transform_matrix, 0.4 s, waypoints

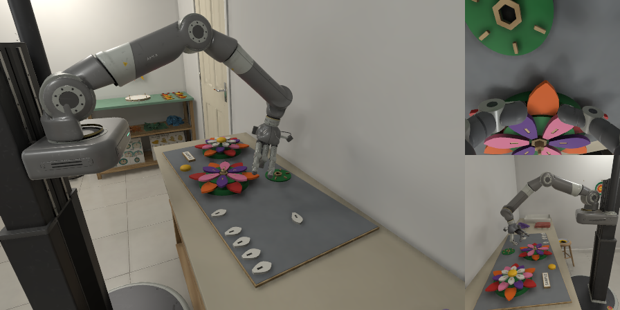R 633 201 91, -28 0 -96, -19 -98 6, 33, tips 0 -29 158, 30 125 157, 0 27 160, -30 125 157. Base. Camera 362 -762 563, 15 91 -39, 98 -18 -3
matrix: 0.940 -0.188 -0.284 0.633 -0.196 -0.981 -0.001 0.201 -0.278 0.056 -0.959 0.091; gripper: 0.033; thumb: 0.000 -0.029 0.158; index: 0.030 0.125 0.157; middle: 0.000 0.027 0.160; ring: -0.030 0.125 0.157
base: 0.000 0.000 0.000

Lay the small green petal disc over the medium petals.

matrix: 0.905 0.354 -0.236 0.676 0.328 -0.934 -0.144 0.200 -0.272 0.053 -0.961 0.071; gripper: 0.034; middle: 0.000 0.028 0.160
